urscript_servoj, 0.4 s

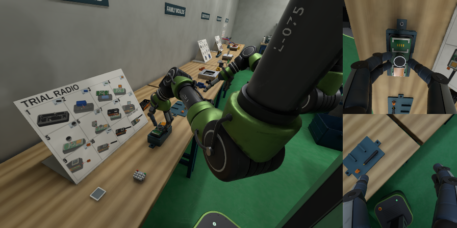R joints 36 -11 117 45 -90 73, 451 -379 153, 43 -18 -88, -39 -92 0, 126, tips 0 -75 146, 12 74 147, -12 74 147. L joints -31 2 94 -30 -69 -128, 488 34 73, 0 0 -100, 96 28 0, 31, tips 0 24 146, 12 -23 147, -12 -23 147. Torso joints 779. Base. Camera 83 425 478, 56 -64 -52, -73 -68 6
servoj([0.6362, -0.1901, 2.0349, 0.7887, -1.5631, 1.2663]) # right
rq_move(0) # right
set_thumb([0.000, -0.075, 0.146]) # right
set_index([0.012, 0.074, 0.147]) # right
set_middle([-0.012, 0.074, 0.147]) # right
servoj([-0.5452, 0.0366, 1.6424, -0.5270, -1.2119, -2.2422]) # left
rq_move(193) # left
set_thumb([0.000, 0.024, 0.146]) # left
set_index([0.012, -0.023, 0.147]) # left
set_middle([-0.012, -0.023, 0.147]) # left
set_torso([0.779])
set_base([0.000, 0.000, 0.0000])

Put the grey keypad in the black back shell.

servoj([0.6366, -0.1919, 2.0375, 0.7889, -1.5635, 1.2662]) # right
servoj([-0.5094, -0.1066, 1.8478, -0.5432, -1.1562, -2.2434]) # left
rq_move(157) # left
set_thumb([0.000, 0.033, 0.146]) # left
set_index([0.012, -0.032, 0.147]) # left
set_middle([-0.012, -0.032, 0.147]) # left
set_base([0.000, 0.000, 0.0001])
